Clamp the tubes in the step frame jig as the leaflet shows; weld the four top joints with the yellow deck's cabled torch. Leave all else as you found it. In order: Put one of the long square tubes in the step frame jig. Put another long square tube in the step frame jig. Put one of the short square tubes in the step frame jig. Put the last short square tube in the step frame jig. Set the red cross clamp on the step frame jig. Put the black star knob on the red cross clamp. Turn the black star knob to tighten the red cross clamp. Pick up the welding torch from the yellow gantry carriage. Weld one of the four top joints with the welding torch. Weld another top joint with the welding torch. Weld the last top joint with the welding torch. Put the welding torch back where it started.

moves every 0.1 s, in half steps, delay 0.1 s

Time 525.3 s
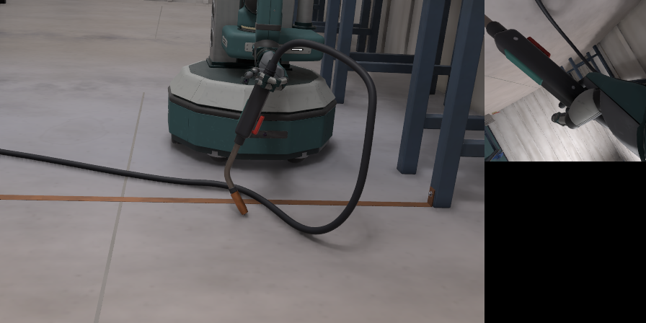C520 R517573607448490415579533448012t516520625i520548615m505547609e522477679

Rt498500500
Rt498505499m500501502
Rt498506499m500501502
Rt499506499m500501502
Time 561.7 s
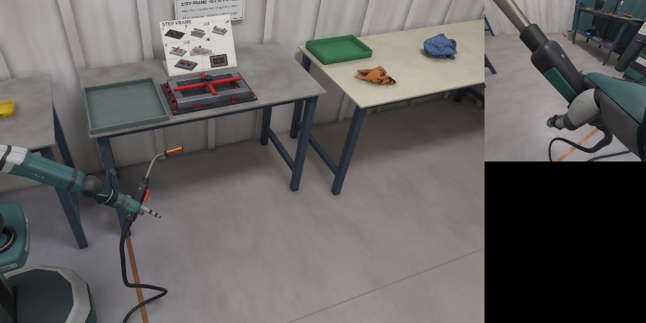C543 R413796496518585549586511451059t520514626i526641599m505534591e302706471

R501468487e501466497
R501474487e497476497
R501480487e499486498
hold
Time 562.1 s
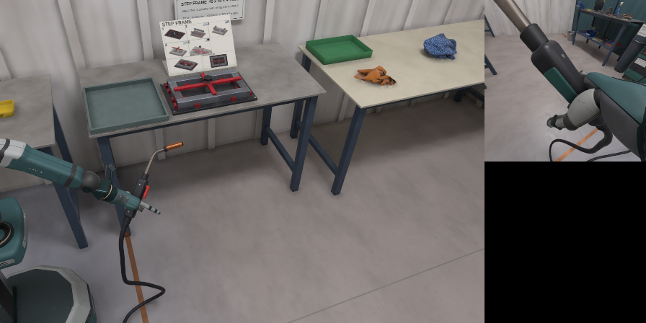C543 R413792496517585549586511451059t520514626i526641599m505534591e302701471

hold
R498492486
hold
hold
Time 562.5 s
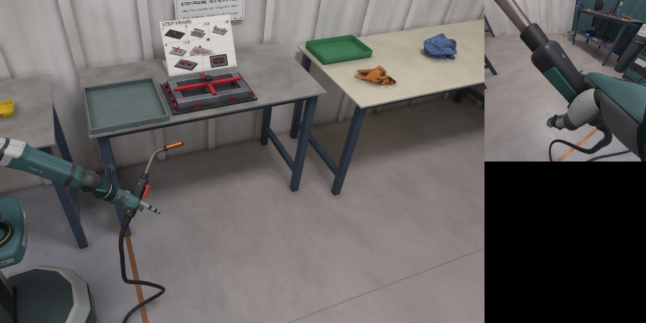C543 R413792496517585549586511451059t520514626i526641599m505534591e302701471

hold
R501490487
R501484487e497490497
R501476487e497482497
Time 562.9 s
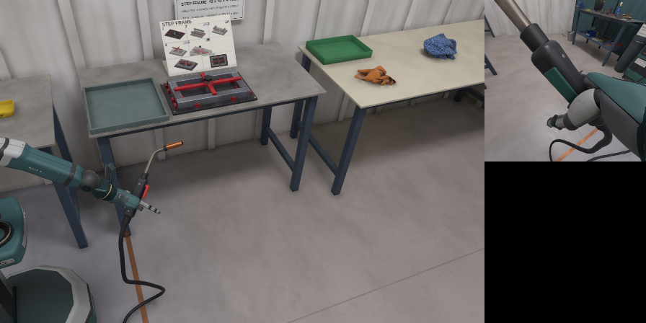C543 R413791496517585549586511451059t520514626i526641599m505534591e302700471

R500468485e497474497
R500464485e497468497
R500456485e497462497
R500452485e497458497
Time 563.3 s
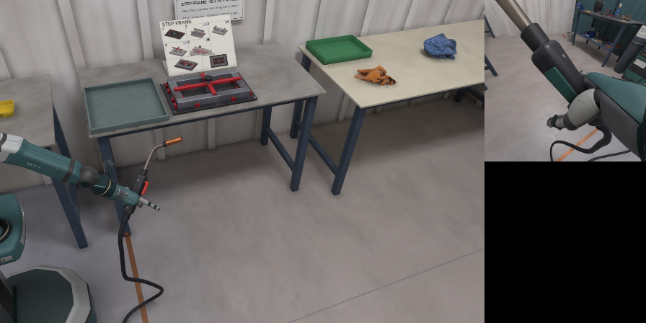C543 R413785496518585549586511451059t520514626i526641599m505534591e302694471

R500446485e494456496
R500440485e492456497
R500444485e492456497
R500448485e495456498
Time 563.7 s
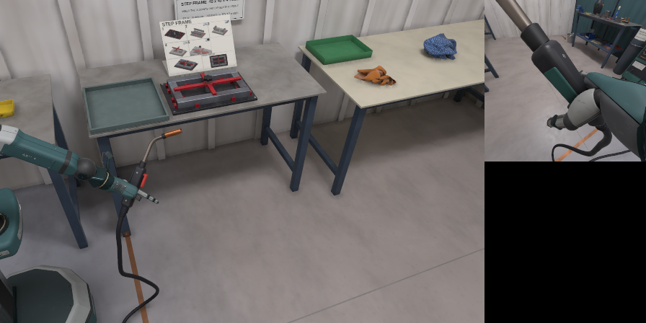C543 R413773496518585549586511451059t520514626i526641599m505534591e301685471

R500454485e497456497
R501452487e497456497
R499452487e497456497
R500450485e497456497
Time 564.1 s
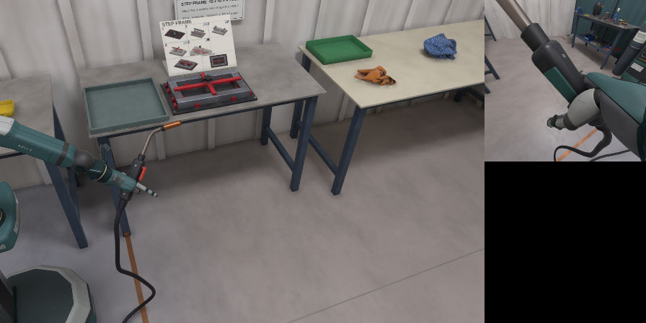C543 R413765496518585550586511451059t520514626i526641599m505534591e301676471

R500452485e497456497
R500450485e497456497
R500452485e497456497
R500452485e497456497
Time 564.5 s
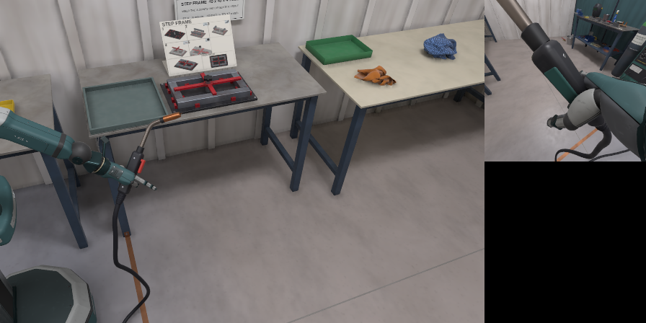C543 R413756496518585550586511451059t520514626i526641599m505534591e301667471

R500450485e497456497
R500450485e497456497
R500450485e497456497
R500452485492500501500e497456497
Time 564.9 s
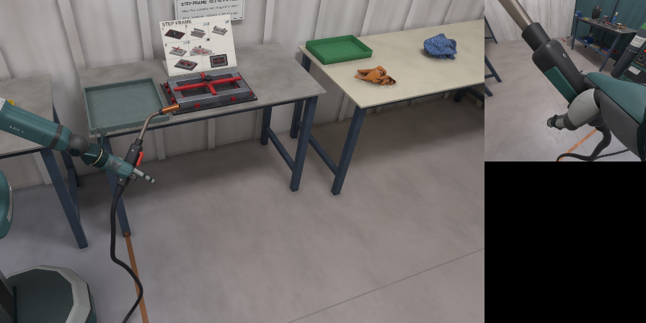C543 R413748496518585550586511451059t520514626i526641599m505534591e301658471

R500452485e497456497
R500448485e497456497
R500448485e497456497
R500448485e497456497
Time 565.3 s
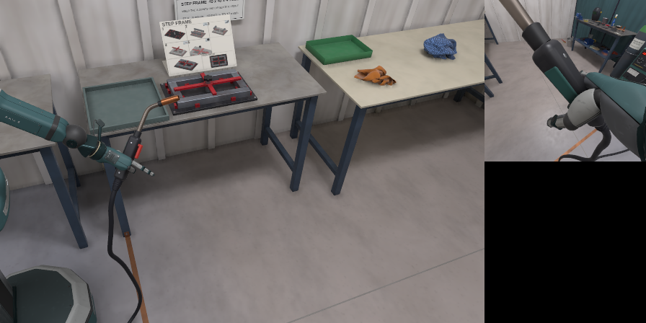C543 R413738497518585549587511451059t520514626i526641599m505534591e301649471

R500452485e497456497
R499452483e497456497
R499448483m500498497e497456497
R501448482e497456497
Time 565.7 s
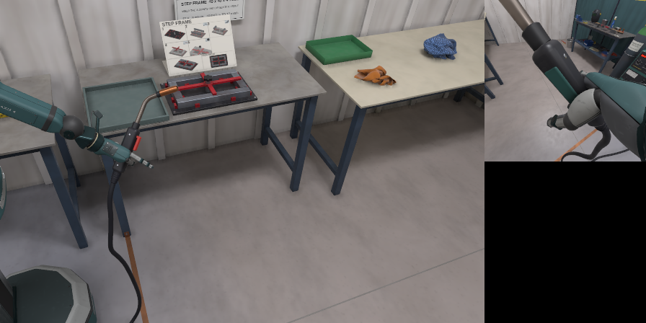C543 R413730497518585549587511451059t520514626i526641599m505534592e301640471

R501450482e498458496
R499450483e497458497
R499452483e497458497
R499452483e498458496
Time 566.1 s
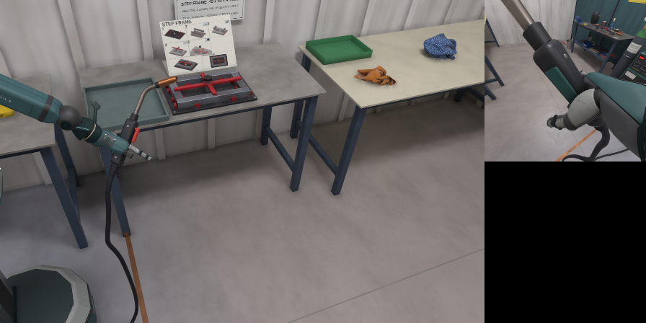C543 R413721497518585550587511451059t520514626i526641599m505534593e301632471

R501452482e498458496
R501450482e497458497
R499450483e497458497
R499452483e497458497
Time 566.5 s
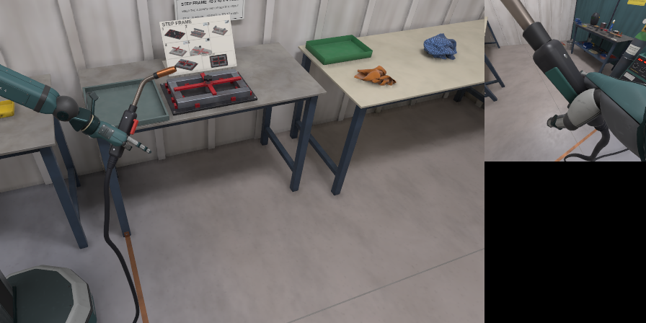C543 R413712497518585550587511451059t520514626i526641599m505535593e301623471

R501450482e497458497
R501452482e498458496
R500450480e497456497
R498452481e497456497
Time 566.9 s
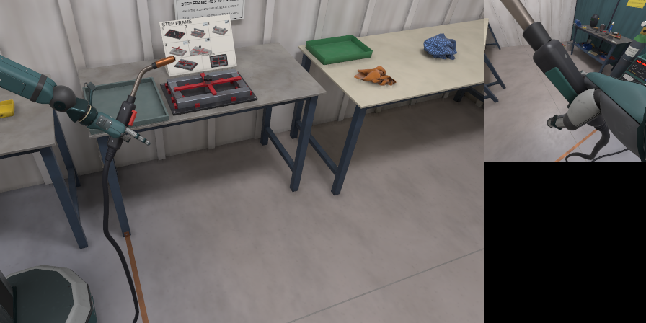C543 R413703497518585550587510451059t520514626i526641599m505535593e301615471

R498450481e497456497
R501452482e498456496
R501454482e499456498
R500460480e501458497
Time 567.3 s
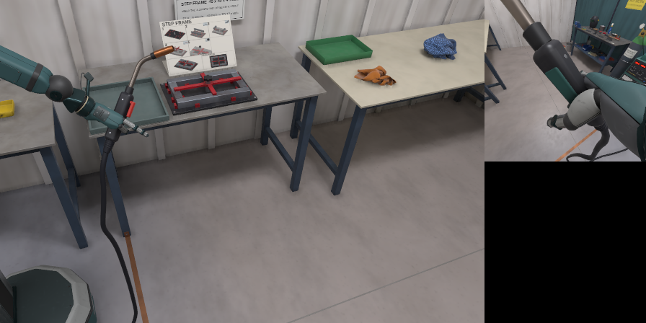C543 R413696497518585550587511451059t520514626i526641599m505535593e302606471

R500466480e501466497
R500472480e498476496
R498480481e501488497
R498486481
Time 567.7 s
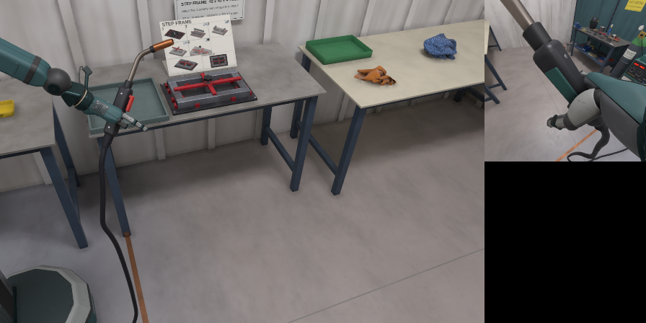C543 R413692497518585550587511451059t520514626i526641599m505535593e302601471

hold
hold
hold
hold
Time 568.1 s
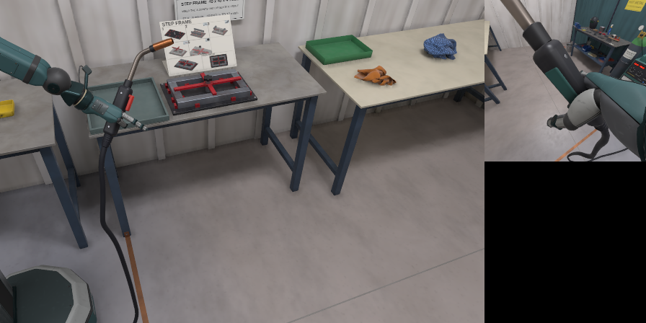C543 R413692497518585550587511451059t520514626i526641599m505535593e302601471

hold
hold
R500490480
hold
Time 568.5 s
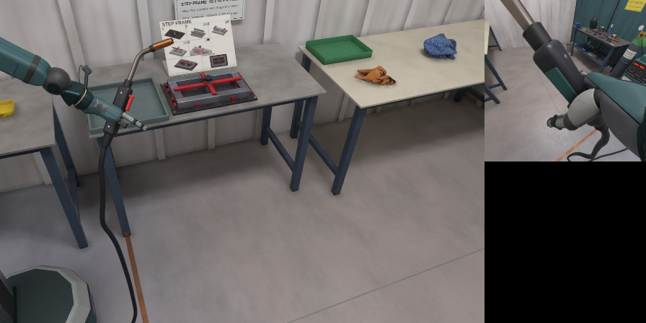C543 R413692497518585550587511451059t520514626i526641599m505535593e302600471

hold
R500496476494506501500
R499502468497510499500
R495508454501518497500
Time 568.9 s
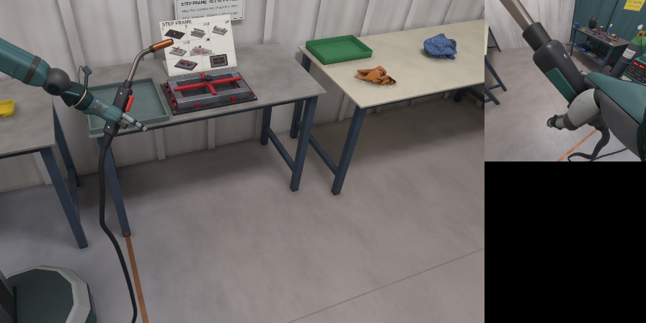C543 R413693495521583551585511448059t520514626i526641599m505535593e302601471

R495512439506524493500e500494491
R494516431508528492500
R494516426508528492500e508494488
R491520425506528493500
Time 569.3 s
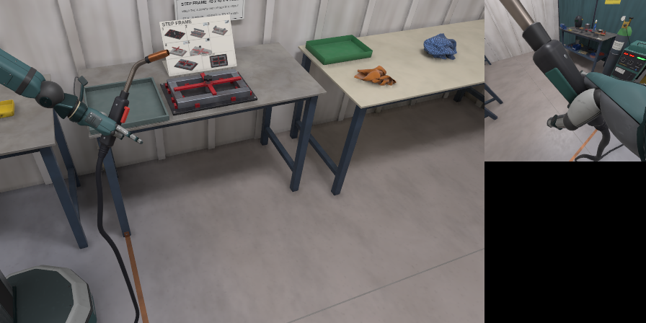C543 R413697485536575555575512435059t520514626i526641599m505535593e302601469

R494516426508528492500e512496488
R490520428508528492500
R493516429509528492500e520498487
R490522428509528492500e522504486
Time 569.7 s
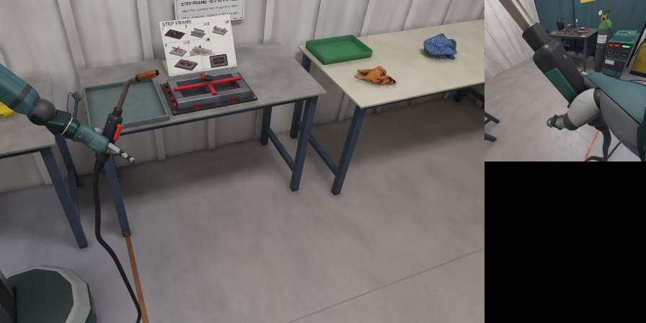C543 R413702473552565555562515423059t520514626i526641599m505535593e304602467

R493518429509528490500
R491522430509526492500e524514485
R489520431509526492500
R490518432509526492500
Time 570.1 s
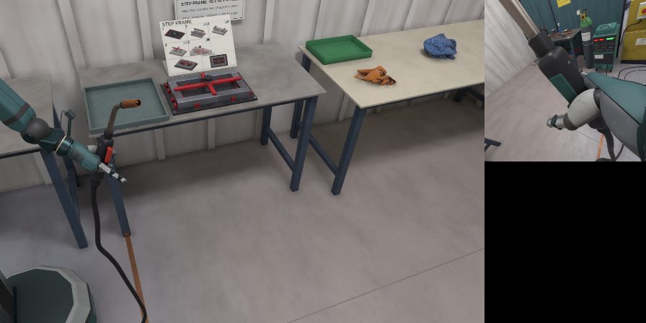C543 R412707461567554551550519415059t520514626i526641599m505535592e311603464

R491524439509524492500e531518480
R494512450506520493500e528510483
R492506462503514497500e520504487
R493504475
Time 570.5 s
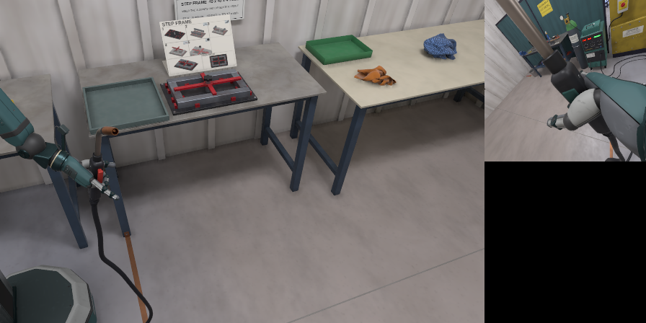C543 R412711453576545548542522412059t520514626i526641599m505535592e317606461

hold
R496492491496504506500
R495494493499502507500m500498498
Rt500501500
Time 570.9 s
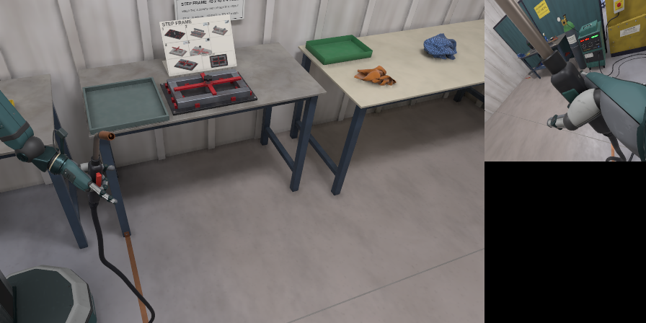C543 R412711452576544547541523412059t520514626i526641599m505535593e317606461

R497494493499502507500
hold
R496494495
hold
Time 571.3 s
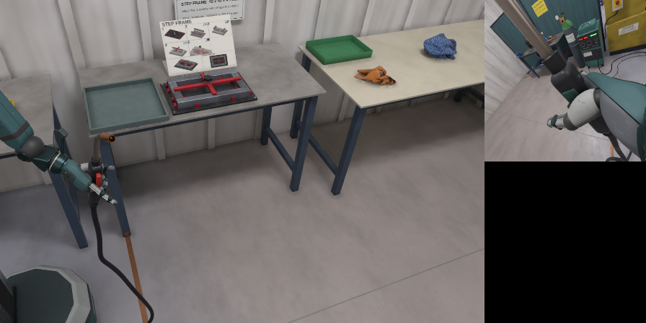C543 R412711452576545547540524412059t520514626i526641599m505535593e317606461

hold
R494496496
R492496497
hold
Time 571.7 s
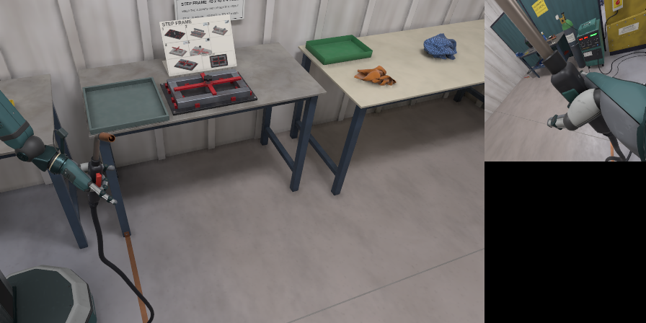C543 R412711453576545547541524412059t520514626i526641599m505535593e317606461

hold
hold
hold
R495490493
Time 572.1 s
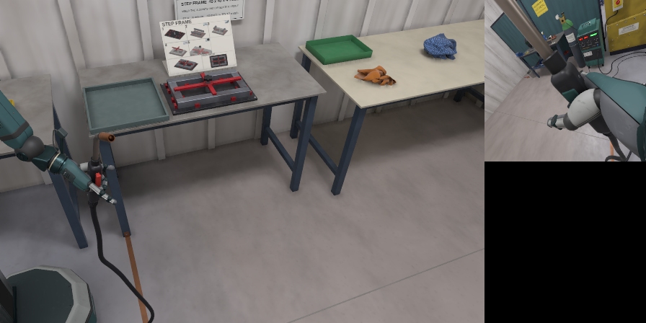C543 R412711453576544547541524412059t520514626i526641599m505535593e317606461

R495480493e493482499
R496466495e496468500
R496454495e497456499
R496444495e489450500
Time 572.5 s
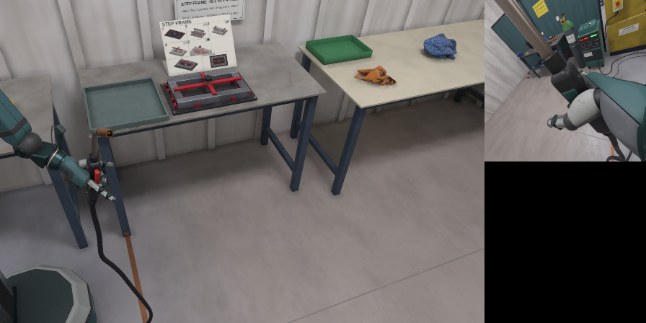C543 R412704453576544547541524412059t520514626i526641599m505535593e317601461

R495434493e481444502
R495436493e483446501
R495446493e491450500
R498448495e494452501
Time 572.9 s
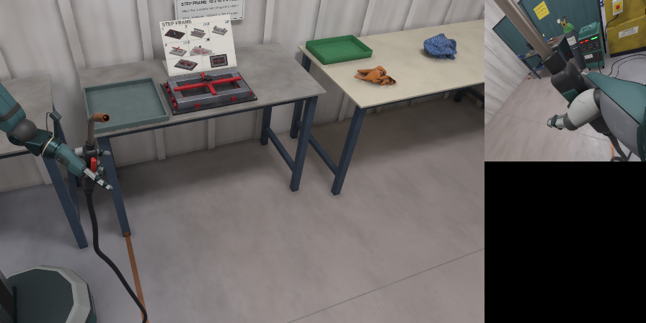C543 R412694453576544547541524412059t520514626i526641599m505535593e315590461

R498448495e491450500
R496446495e491450500
R494448496e493452499
R496446495e491450500
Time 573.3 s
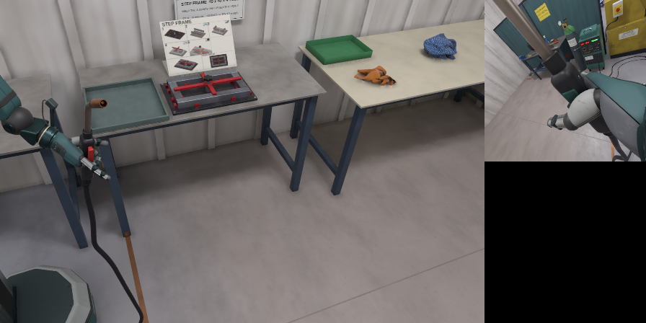C543 R412684453576544547541524412059t520514626i526641599m505535593e315580461

R495448493e491450500
R495452493e497452499
R495462493e504458498
R496476495
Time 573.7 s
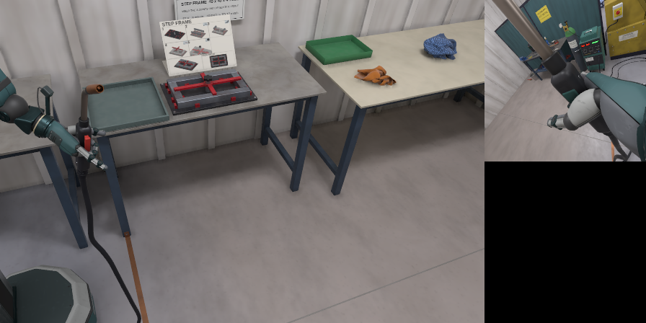C543 R412675453576544547541524412059t520514626i526641599m505535593e316571461

hold
hold
hold
R495492493
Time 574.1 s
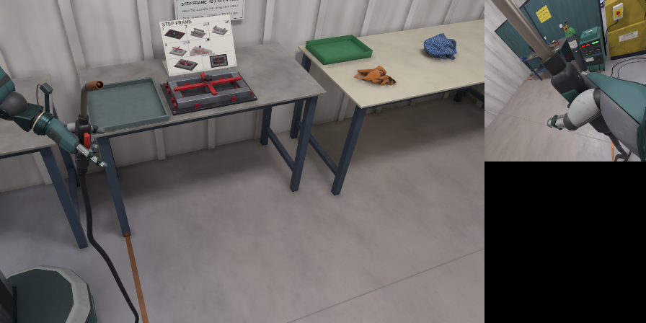C543 R412675453576544547541524412059t520514626i526641599m505535593e317570461

hold
hold
hold
hold
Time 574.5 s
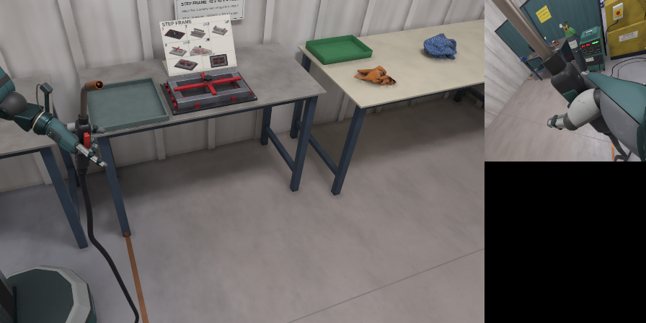C543 R412674453576544547541524412059t520514626i526641599m505535593e317570461

hold
hold
hold
B503500500
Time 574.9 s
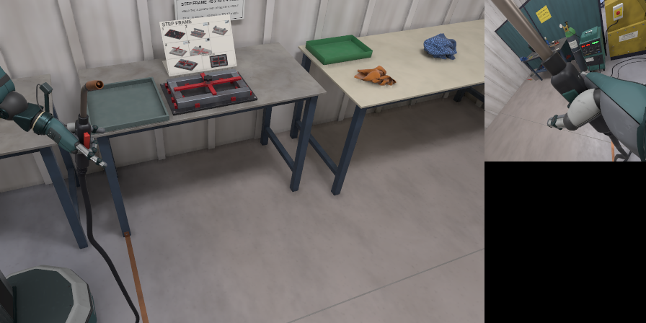C543 R412675453576544547541524412059t520514626i526641599m505535593e317570461

B507500500
B513500501
B518500502
B523500502
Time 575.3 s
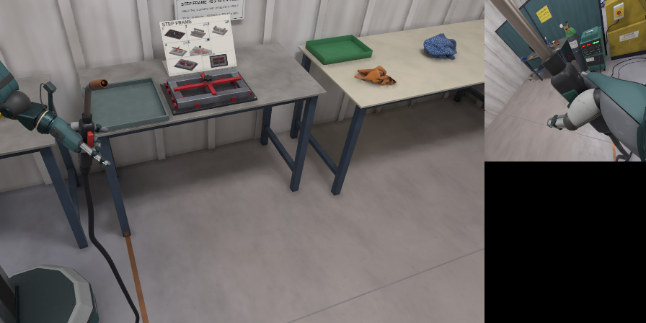C543 R416674455576544547541524412059t520514626i526641599m505535593e321570463

B527500502
B532500502
B537500503
B541500503
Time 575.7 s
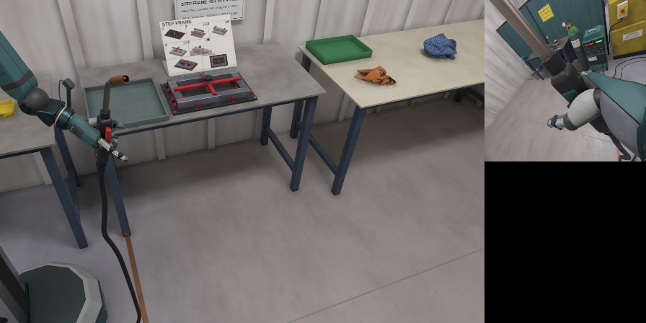C543 R428674461576544548541524412059t520514626i526641599m505535593e333570468

B545500504
B549500504
B554500504
B557500504
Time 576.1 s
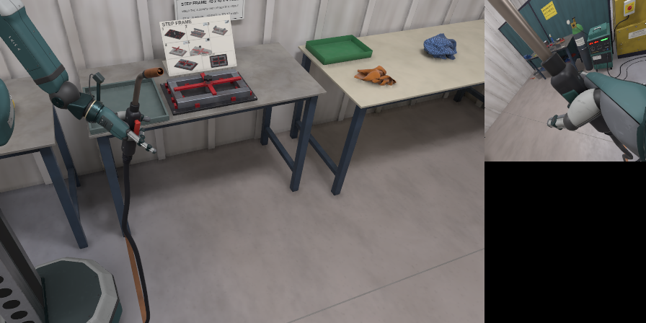C543 R449674472575544549542524413059t520514626i526641599m505535593e351570477

B561500504
B564500504
B567500505
B569501505
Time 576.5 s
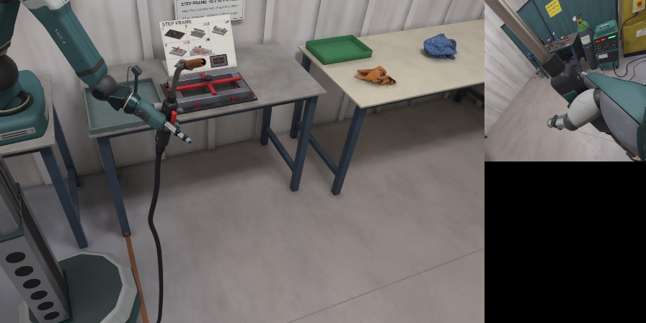C543 R474674485575544550543524413060t520514626i526641599m505535593e375570489

B571501505
B573500504
B575500503
R507498497497502508500 B576500505
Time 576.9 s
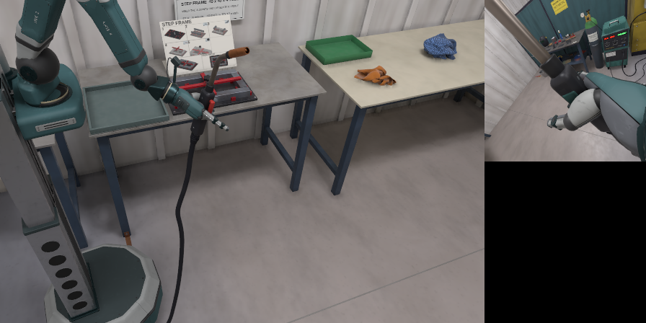C543 R502675500574545550544524414060t520514626i526641599m505535593e402570503

R501494497 B578501506
B578501506
B578500504
B578500504
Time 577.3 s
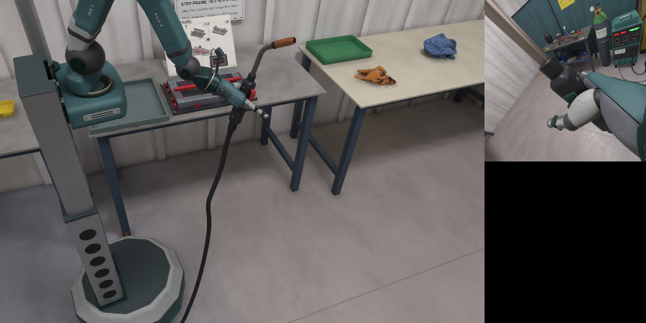C543 R527674515573545552546524414060t520513626i526641599m505535593e431570518

B579500505
Rm500499499 B578501505
B576501505
B574500504
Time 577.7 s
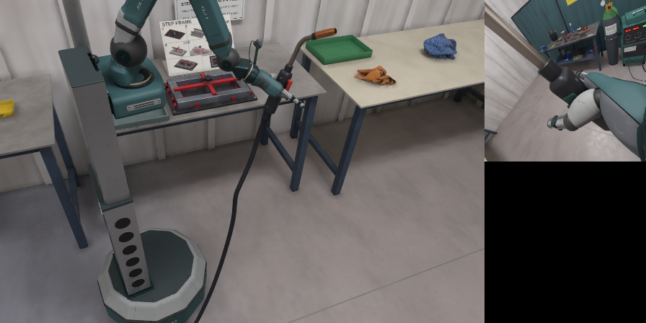C543 R556674533572545553547524415060t519513626i526641599m505535593e460570534

Rm500498498 B573500503
B572500505
B569501506
B566500505
